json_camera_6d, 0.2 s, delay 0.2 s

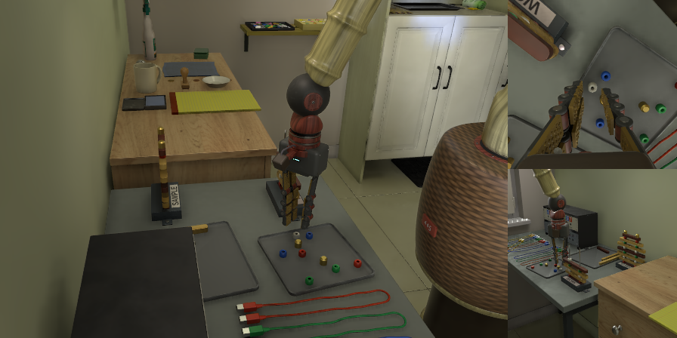R 96 105 978, -3 88 47, 81 29 -51, 26. Base. Camera 1384, 3 -89 -46
{"arm": {"position": [0.096, 0.105, 0.978], "rotation": [0.587, -0.365, 0.722, 0.809, 0.293, -0.510], "gripper": 0.026}, "base": [0.000, 0.000, 0.000]}

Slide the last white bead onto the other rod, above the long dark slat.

{"arm": {"position": [0.096, 0.118, 0.983], "rotation": [0.587, -0.365, 0.722, 0.809, 0.293, -0.510], "gripper": 0.026}, "base": [0.000, 0.000, 0.000]}
